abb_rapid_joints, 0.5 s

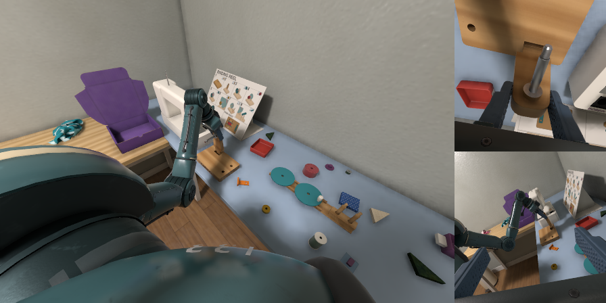R joints 6 44 28 118 -52 81 -28, 363 -256 354, 24 97 -7, 93 -25 -27, 110. L joints 35 12 18 95 13 -111 149, 539 374 132, 39 -9 -92, 27 96 2, 45. Torso joints 383. Base. Head 32 43. Camera 100 44 536, 62 39 -68, 53 -85 0
T_ROB_R: MoveAbsJ [6.2,44.4,27.7,118.1,-52.2,81.0,-28.0], vmax, fine, tool0;
T_ROB_R: g_MoveTo 110.0;
T_ROB_L: MoveAbsJ [34.7,12.4,18.1,94.6,13.3,-111.2,149.3], vmax, fine, tool0;
T_ROB_L: g_MoveTo 45.3;
Set_torso [382.9];
Set_base [0.0,0.0,0.0];
Set_head [32.1,42.7];

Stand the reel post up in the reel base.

T_ROB_R: MoveAbsJ [6.3,44.4,27.6,118.0,-52.3,80.9,-28.0], vmax, fine, tool0;
T_ROB_L: MoveAbsJ [34.8,12.2,18.4,93.9,13.2,-110.7,149.1], vmax, fine, tool0;
T_ROB_L: g_MoveTo 35.3;
Set_base [0.0,-0.1,0.0];
